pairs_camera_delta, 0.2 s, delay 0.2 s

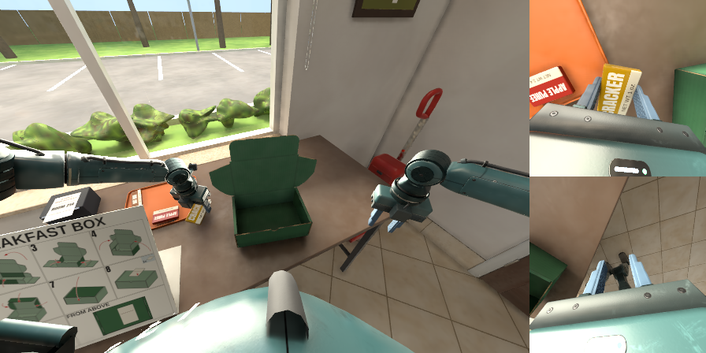R 334 136 504, -1 74 67, 91 28 -30, 40. L -239 115 654, 4 62 78, 97 15 -17, 55. Base. Head 5 42. Camera 570, 0 -74 -67

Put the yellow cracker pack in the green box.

R: position x=+0 y=+0 z=+0 | L: position x=+45 y=+10 z=-85 rotation rx=-1.6 ry=-2.4 rz=-2.2 grip=-11 | base forward=+0 left=+0 turn_left=+0.0
